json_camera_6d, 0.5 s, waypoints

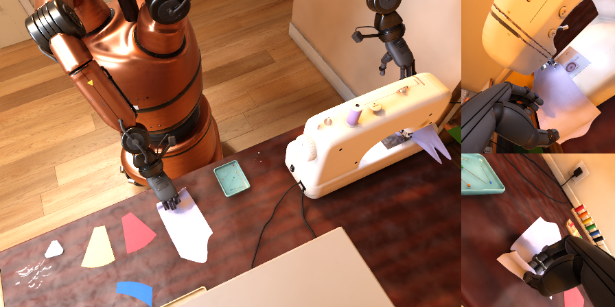R -158 132 976, 6 55 83, 53 69 -49, 3, tips 14 28 103, 18 44 104, 3 44 104, -11 41 103. L 448 -212 983, 8 53 85, -59 -66 47, 42, tips 12 -12 104, 18 -67 105, 3 -67 105, -10 -68 102. Camera 1635, -7 -53 -85
{"right": {"position": [-0.158, 0.132, 0.976], "rotation": [0.848, -0.467, 0.249, 0.526, 0.694, -0.491], "gripper": 0.003, "thumb": [0.014, 0.028, 0.103], "index": [0.018, 0.044, 0.104], "middle": [0.003, 0.044, 0.104], "ring": [-0.011, 0.041, 0.103]}, "left": {"position": [0.448, -0.212, 0.983], "rotation": [-0.806, 0.534, -0.256, -0.587, -0.663, 0.465], "gripper": 0.042, "thumb": [0.012, -0.012, 0.104], "index": [0.018, -0.067, 0.105], "middle": [0.003, -0.067, 0.105], "ring": [-0.010, -0.068, 0.102]}}

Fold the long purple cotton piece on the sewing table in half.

{"right": {"position": [-0.160, 0.123, 0.966], "rotation": [0.849, -0.467, 0.248, 0.526, 0.695, -0.490], "gripper": 0.000, "thumb": [0.013, 0.035, 0.101], "index": [0.018, 0.040, 0.103], "middle": [0.004, 0.038, 0.104], "ring": [-0.011, 0.039, 0.102]}, "left": {"position": [0.448, -0.211, 0.982], "rotation": [-0.806, 0.534, -0.256, -0.587, -0.663, 0.465], "gripper": 0.043, "thumb": [0.012, -0.012, 0.104], "index": [0.018, -0.067, 0.105], "middle": [0.003, -0.067, 0.105], "ring": [-0.010, -0.068, 0.102]}}
